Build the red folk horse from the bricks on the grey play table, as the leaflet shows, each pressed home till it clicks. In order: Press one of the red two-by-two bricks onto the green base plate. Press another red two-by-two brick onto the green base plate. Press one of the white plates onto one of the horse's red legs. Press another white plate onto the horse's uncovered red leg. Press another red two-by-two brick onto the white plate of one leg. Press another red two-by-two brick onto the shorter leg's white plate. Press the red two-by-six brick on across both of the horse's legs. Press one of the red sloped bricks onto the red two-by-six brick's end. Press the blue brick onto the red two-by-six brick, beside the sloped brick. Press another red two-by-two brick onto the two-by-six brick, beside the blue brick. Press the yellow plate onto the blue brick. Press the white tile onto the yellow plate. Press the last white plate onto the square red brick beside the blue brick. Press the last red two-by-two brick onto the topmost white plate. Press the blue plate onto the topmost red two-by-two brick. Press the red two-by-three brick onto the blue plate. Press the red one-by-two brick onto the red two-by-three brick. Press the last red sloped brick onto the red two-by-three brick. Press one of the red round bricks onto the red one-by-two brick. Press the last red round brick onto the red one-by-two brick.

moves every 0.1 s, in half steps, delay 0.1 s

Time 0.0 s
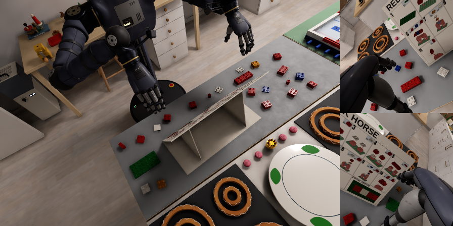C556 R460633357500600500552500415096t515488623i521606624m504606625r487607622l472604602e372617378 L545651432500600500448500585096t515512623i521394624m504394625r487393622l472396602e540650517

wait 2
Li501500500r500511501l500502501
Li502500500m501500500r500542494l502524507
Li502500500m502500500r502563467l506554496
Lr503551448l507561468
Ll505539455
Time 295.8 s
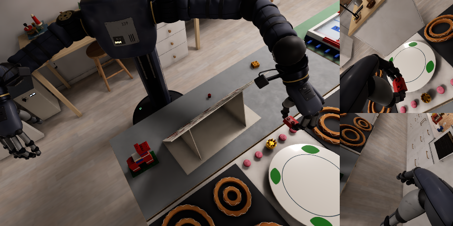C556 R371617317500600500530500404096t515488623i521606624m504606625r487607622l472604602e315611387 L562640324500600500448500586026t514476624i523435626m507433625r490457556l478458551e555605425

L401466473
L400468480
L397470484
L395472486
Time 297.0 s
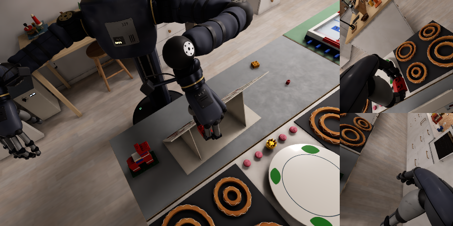C556 R371617317500600500530500404096t515488623i521606624m504606625r487607622l472604602e315611387 L492619313500600500446500584026t514476624i523435626m507434625r490457556l478458551e531593395

L392486493
L393498497
L395512500
L402532508
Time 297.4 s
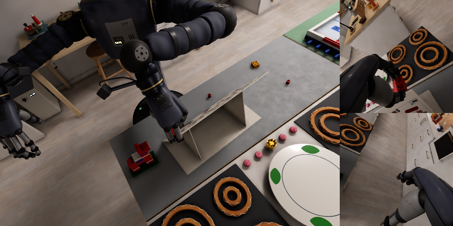C556 R371617317500600500530500404096t515488623i521606624m504606625r487607622l472604602e315611387 L471620312500600500446500584026t514476624i523435626m507434625r490457556l478458551e517591386

L411552516e456514476
L426572522e471524482
L441584528e480532485
L454590531
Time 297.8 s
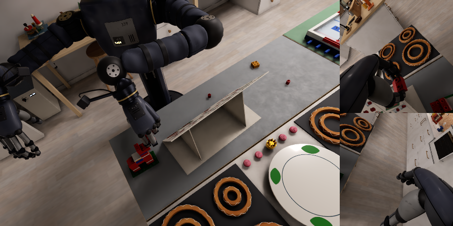C556 R371617317500600500530500404096t515488623i521606624m504606625r487607622l472604602e315611387 L454634317500600499446501584026t514476624i523435626m507434625r490457556l478458551e509595381

L460592530500502500500
L463588527
L467578525
L474554516
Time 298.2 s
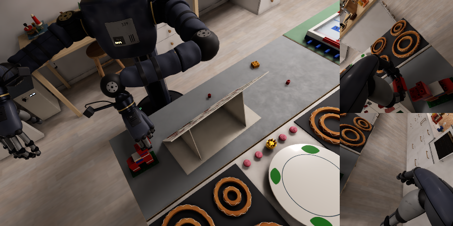C556 R371617317500600500530500404096t515488623i521606624m504606625r487607622l472604602e315611387 L446653323501600499447501585026t514476624i523435626m507434625r490457556l478458551e506605379

L483534506
L492518501
L498508500
L502504500
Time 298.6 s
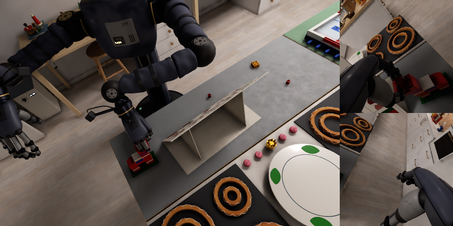C556 R371617317500600500530500404096t515488623i521606624m504606625r487607622l472604602e315611387 L443658323500600499447501585026t514476624i523435626m507434625r490457556l478458551e504608378

hold
hold
L500500502
hold
hold
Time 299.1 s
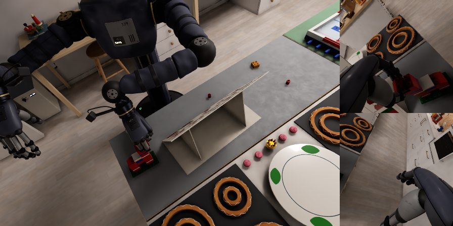C556 R371617317500600500530500404096t515488623i521606624m504606625r487607622l472604602e315611387 L444659324500600499447501585026t514476624i523435626m507434625r490457556l478458551e504609378

L500500500
hold
Lt504474492i499514496m499511496r500499500
L496502499t506464486i498519493m499516493
L494504497t506462485i497520493e496498499
Li497520493m499517493e494496499
L498502498
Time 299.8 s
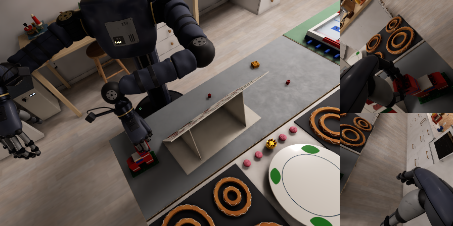C556 R371617317500600500530500404096t515488623i521606624m504606625r487607622l472604602e315611387 L443659323500600499447501585025t515475624i524435626m507434625r490457556l478458551e503608378

L498504500
L500502500
L500506500
L500508500
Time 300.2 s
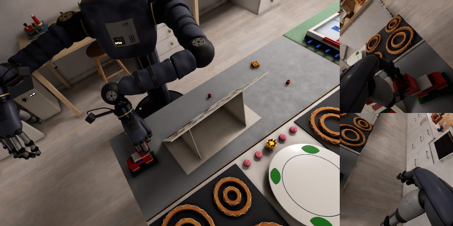C556 R371617317500600500530500404096t515488623i521606624m504606625r487607622l472604602e315611387 L442660323500600499447501585025t515475625i525435626m506434625r490457556l478458551e503609378

L500512500
L500520500502498502500
L500526500
L500530500
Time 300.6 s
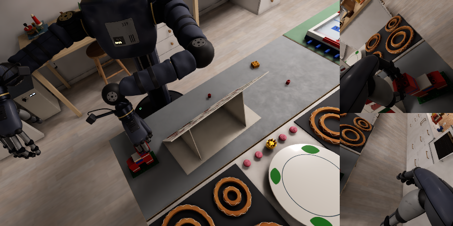C556 R371617317500600500530500404096t515488623i521606624m504606625r487607622l472604602e315611387 L442661323500600499446500584025t515475624i524435626m506434625r490457556l478458551e503610378

L500530500
L500528500t504463485
L500520500
L500512500
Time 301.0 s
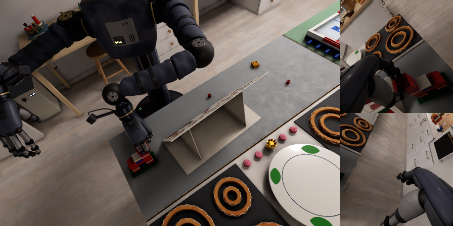C556 R371617318500600500530500404096t515488623i521606624m504606625r487607622l472604602e315611387 L442661323499600499446500584025t515475624i525435626m506434625r490457556l478458551e503610378

L500510500
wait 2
L500508500t502480495i498511497m500509497
L500504500500502498500t500501500i500501500m500501500
L500502500t500502500i500499500m500499500
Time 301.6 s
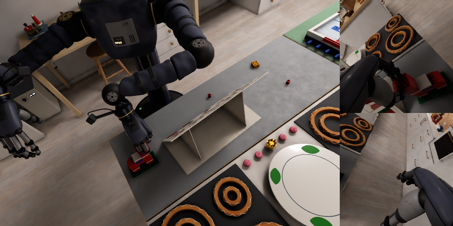C556 R371617317500600500530500404096t515488623i521606624m504606625r487607622l472604602e315611387 L442661323500600500446500584026t515475625i524435626m507434625r490457556l478458551e503610378

L500502502500500500500t500502500i500497500m500497500
L500500502t500502500i500496500m500496500
L500494502t500504500i500493500m500494500r500501502l500501501
L502476502500504500500t500502500r500500504l501503503e504482501
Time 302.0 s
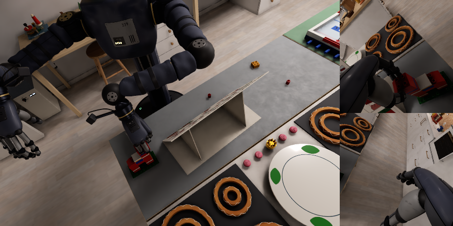C556 R371617317500600500530500404096t515488623i521606624m504606625r487607622l472604602e315611387 L442661323500600500446500584035t515479625i525430626m507429625r490457556l478459551e503610378

L507456505500510500500i499497500m500499500r500501504l501502505e519470507
L528442524500520500500t500499500i499500499r500503504l501501503e549466519
L550438543500530500500r500503504l500500502
L568442555500536500500t500499500r500501504l500500502
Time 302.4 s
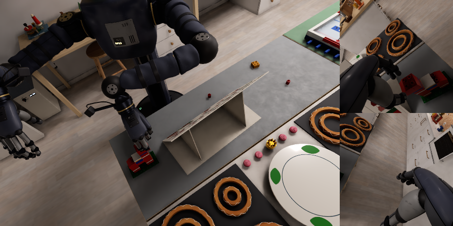C556 R371617317500600500530500404096t515488623i521606624m504606625r487607622l472604602e315611387 L446651327500600499456501590037t515480625i524427625m507428625r490459561l479461555e514603382

L577452562500538500500r500500504
L579462562500538500500r500500502l501500502
L583470559502538500500r500500502l501500502e603496589
L589480558502538500500e599500603
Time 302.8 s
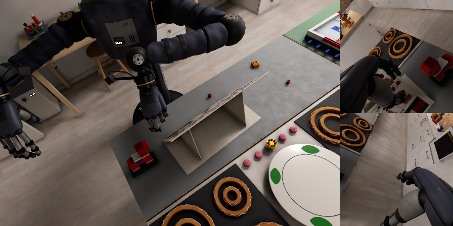C556 R371617317500600500530500404096t515488623i521606624m504606625r487607622l472604602e315611387 L466641341500600499487501599036t515479625i524427625m507428625r490460565l479461558e537601399

L593490558502538500500l500500502
L593504558502536500500l500500501
L591514558502536502500
L583528563500538502500
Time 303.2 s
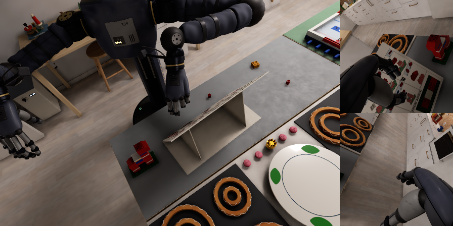C556 R371617317500600500530500404096t515488623i521606624m504606625r487607622l472604602e315611387 L483640353500600500512500599036t515479625i524427625m507428625r490460566l479461559e555605425

L572540569500538500500
L561550574500536498500
L553556577502536498500
L545562577502538500500
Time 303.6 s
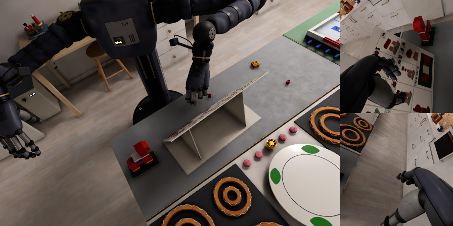C556 R371617317500600500530500404096t515488623i521606624m504606625r487607622l472604602e315611387 L498650368500600499539501592036t515479625i524427625m507428625r490460566l479461559e561609454

L539566575500538500500
L535568576500538500500e492498590
L531568576500540500500e486500577
L528570573500540500500
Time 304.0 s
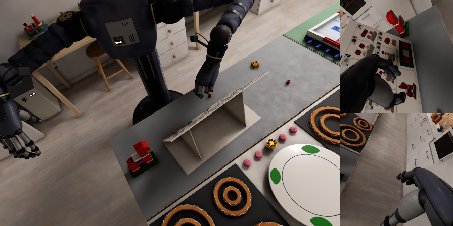C556 R371617317500600500530500404096t515488623i521606624m504606625r487607622l472604602e315611387 L506664385500600500563500577036t515479625i524427625m507428625r490460566l479461559e559608475

L528572569502538500500
L524572559502536498500
L518570546500532498500
L512556525500522500500
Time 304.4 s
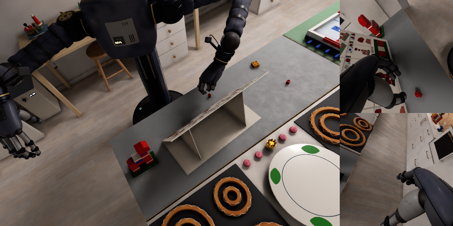C556 R371617317500600500530500404096t515488623i521606624m504606625r487607622l472604602e315611387 L512680399500600500582500557036t515479625i524427625m507428625r490460566l479461559e557607481

L505540509500514500500
L500522500
hold
L500500500
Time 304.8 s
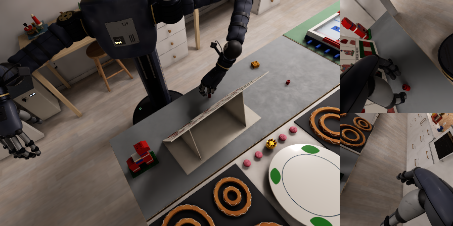C556 R371617317500600500530500404096t515488623i521606624m504606625r487607622l472604602e315611387 L513687401500600500587500550036t515479625i524427625m507428625r490460566l479461559e558607479

hold
L500502502t500495500i500503500m500504500
L502512502t500494500i500504500m500505500
L502524502t500494500m500505500
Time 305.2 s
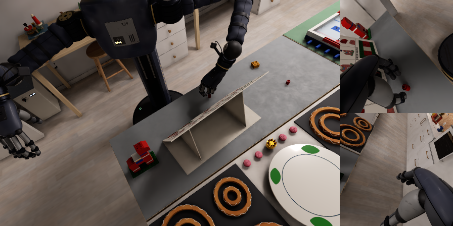C556 R371617317500600500530500404096t515488623i521606624m504606625r487607622l472604602e315611387 L513688401500600500587500550032t515477625i524429625m507430625r490460566l479461559e558607479

L500530500t500495500i500504500m500505500
L500528500t500495500i500504500m500505500
L500520500t500495500i500504500m500505500
L500510500t500495500i500504500m500505500
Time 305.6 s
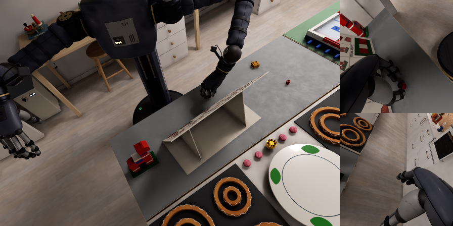C556 R371617317500600500530500404096t515488623i521606624m504606625r487607622l472604602e315611387 L513694401500600500587500550019t515470625i524434625m507437625r490460566l479461559e559608476

Lt500495500i500504500m500505500
Lt500495500i500504500m500505500
Li500504500m500503500
Lt500500499i500504500m500500499
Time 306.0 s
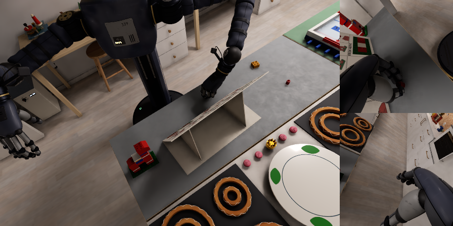C556 R371617317500600500530500404096t515488623i521606624m504606625r487607622l472604602e315611387 L513695401500600500587500550011t515466625i524439625m507441626r490460566l479461559e559608475

Li500504500
Li500504500
Lt500496499i500500499m500501500
Lt501490498i499501499m499504499r500500498l500500499
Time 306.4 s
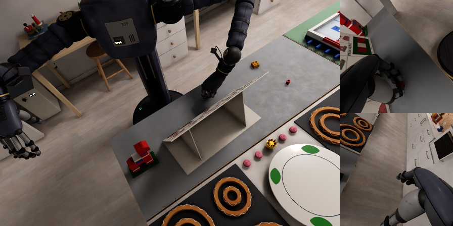C556 R371617317500600500530500404096t515488623i521606624m504606625r487607622l472604602e315611387 L513695401500600500587500550011t515467624i524442625m507440625r490460566l479461559e559608475

Lt501491498r500500497l501500497
Li499503499
Lt500492498i499505499m500505498r500500497l501499497
Lt500491497r500500497l501499497
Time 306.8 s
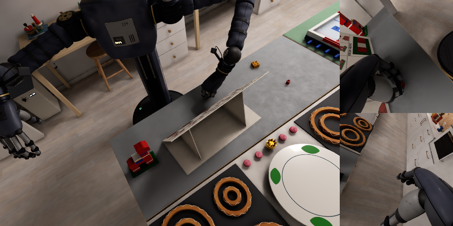C556 R371617317500600500530500404096t515488623i521606624m504606625r487607622l472604602e315611387 L513695401500600500587500550009t515465624i523441625m506441625r490460563l479461557e559608475

L498496500
L493480495m500505498r500500497l500500498
L486464484l500500498
L465454463
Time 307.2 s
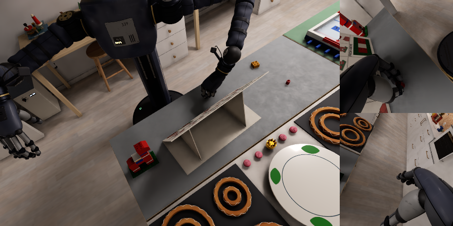C556 R371617317500600500530500404096t515488623i521606624m504606625r487607622l472604602e315611387 L512690400500600500587500550008t515464624i523441625m506441625r490460560l479460553e559607476

L444450443r500499498l500499498
L434452430502500502500
L431454427
L431456427r500499498l500499499
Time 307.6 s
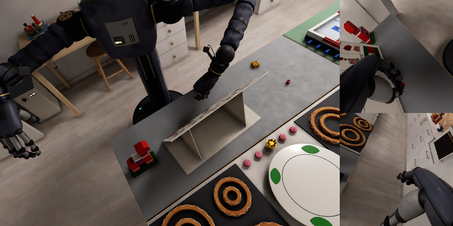C556 R371617317500600500530500404096t515488623i521606624m504606625r487607622l472604602e315611387 L498680386499600501587500550008t515464624i523441625m506441625r490459558l479459552e561610459

L430456429
L430456429500500502500e489500394
L429456427r499498499e481492394
L429458427e473488395
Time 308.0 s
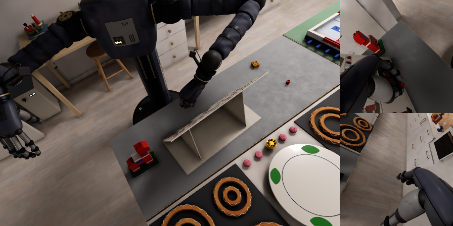C556 R371617317500600500530500404096t515488623i521606624m504606625r487607622l472604602e315611387 L485671372499600502587500550008t515464624i523441625m506441625r490458556l478458551e559610437

L430458429
L430456429500500502500
L430458429
L430458429
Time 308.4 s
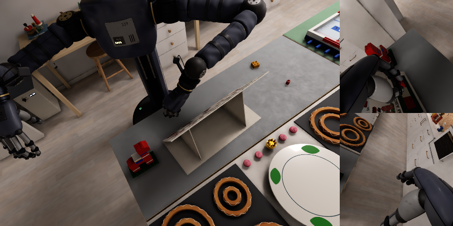C556 R371617317500600500530500404096t515488623i521606624m504606625r487607622l472604602e315611387 L469662356498600502587501550008t515464624i523441625m506441625r490457556l478458551e550608415

L430458429500500500500
L429458427500500502500e437478422
L429460427500500502500i499505498m500506497e431476427
L429462427t500490497i499506498m500507497e426478432
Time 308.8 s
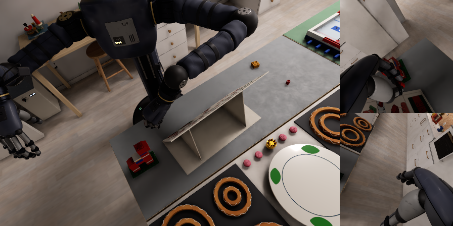C556 R371617317500600500530500404096t515488623i521606624m504606625r487607622l472604602e315611387 L454653340497600503587501550008t515464624i523441625m506441625r490457556l478458551e536603397

L429468427t500488497i499507498
L437486436500500500500t501487496m499507497
L448502449
L472516470
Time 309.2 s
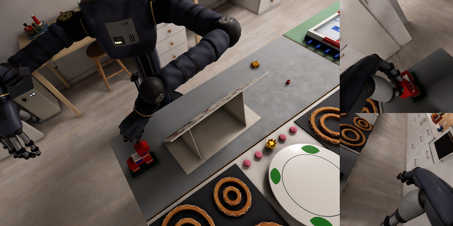C556 R371617317500600500530500404096t515488623i521606624m504606625r487607622l472604602e315611387 L438648324497600504587500549008t515465624i523442625m506442625r490457556l478458551e520602385

L492524489
L502518500t501489497i499505498m500506497
L502508502t500492497i499504498
L500504502
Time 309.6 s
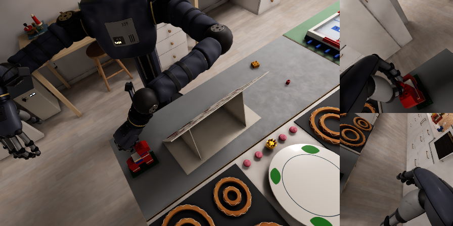C556 R372617317500600500530500404096t515488623i521606624m504606625r487607622l472604602e315611387 L437652322497600504587501549008t515465624i523442625m506442625r490457556l478458551e518604384

L500504500500500502500m500505498
L500502500
hold
hold
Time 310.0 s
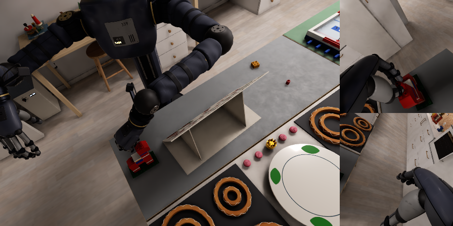C556 R371617317500600500530500404096t515488623i521606624m504606625r487607622l472604602e315611387 L436653322496600504587501549008t515465624i523442625m506442625r490457556l478458551e519605384

hold
L500502502498500498500
L503504504496500499500
L503504504496500499500
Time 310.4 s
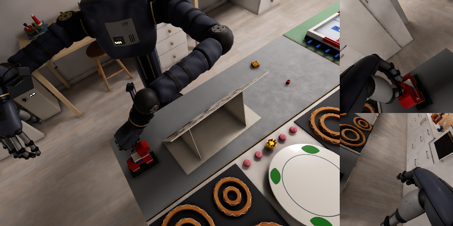C556 R371617317500600500530500404096t515488623i521606624m504606625r487607622l472604602e315611387 L437653323497600502587502549008t515465624i523442625m506442625r490457556l478458551e519605385

L502502502
L500502500498500500500
L500504500
L500506500
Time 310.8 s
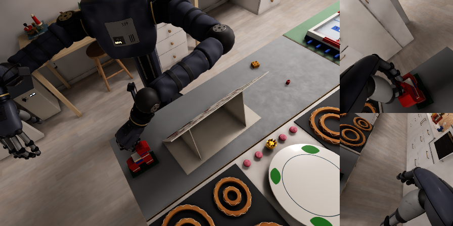C556 R371617317500600500530500404096t515488623i521606624m504606625r487607622l472604602e315611387 L437654323497600501587502549008t515465624i523442625m506442625r490457556l478458551e520605385

L500506500
L500508502
L500510502t501489497
L500512500t502488496i500505498m500506497
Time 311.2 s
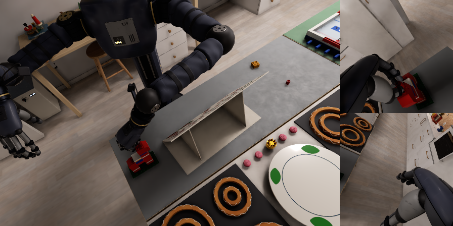C556 R371617317500600500530500404096t515488623i521606624m504606625r487607622l472604602e315611387 L437655323497600501587502549008t515465624i523442625m506442625r490457556l478458551e520605385

L500512500502500498500t502487496m500507497
L500512500
L500510502t501487496
L500506502
L500504500
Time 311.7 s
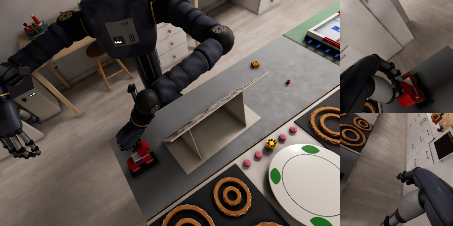C556 R371617317500600500530500404096t515488623i521606624m504606625r487607622l472604602e315611387 L437655323498600501587502550007t515465624i524443624m506442624r490457556l478458551e520605385

L500502500
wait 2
Lt501493498i499502499m500504498
Lt500499500i500501500m500501500
L500504502500500502500t500502500i500499500m500498500
Lt500503500i500497500m500497500
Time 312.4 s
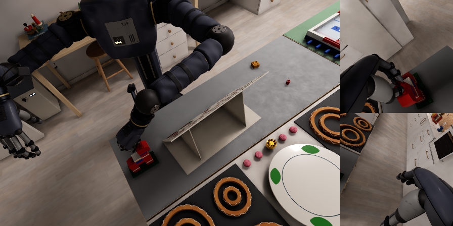C556 R371617317500600500530500404096t515488623i521606624m504606625r487607622l472604602e315611387 L437655323497600501587502550010t515466624i524442625m507441625r490457556l478458551e520606385

Lt500504500i500496500m500496500
L500500500t500508500i500491500m500492500r500501502l500501501
Lt500510500i500489501m500489500r501503503l501503503
Lt500508500i500491501r500501505l501502505
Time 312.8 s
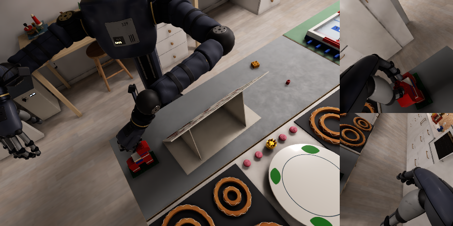C556 R371617317500600500530500404096t515488623i521606624m504606625r487607622l472604602e315611387 L437655323497600501587502550026t515474624i524433625m507432625r490458557l478460552e520606385

Lr500501503
Li500498500r500499505l500500502
Lm500500501r500501505l500500502
hold
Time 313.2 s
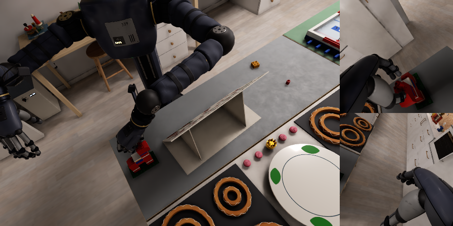C556 R371617317500600500530500404096t515488623i521606624m504606625r487607622l472604602e315611387 L437655323497600501587502550035t515478624i524429625m507428625r490459562l478461556e520606385

Lr500500502l500500502
Lr500500501
L502488502l501500502e500488500
L502468502500498500500e503474504
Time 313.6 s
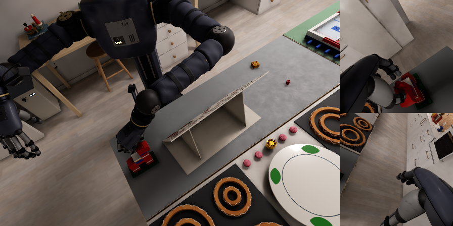C556 R371617317500600500530500404096t515488623i521606624m504606625r487607622l472604602e315611387 L437654323497600501587502549035t515478624i524428625m507428626r490460566l478461558e520605385

L520458511500494500500e520472515
L551464529500490498500l500500501
L576476542500488498500
L588492550500488500500
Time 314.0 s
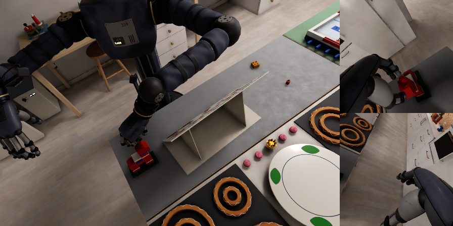C556 R371617317500600500530500404096t515488623i521606624m504606625r487607622l472604602e315611387 L449647330498600501583501556035t515478624i524428625m507428626r490460566l479461560e529600392

L591502556500486500500
L587504559500486500500
L583504561502486500500e568498583
L583502563502486500500
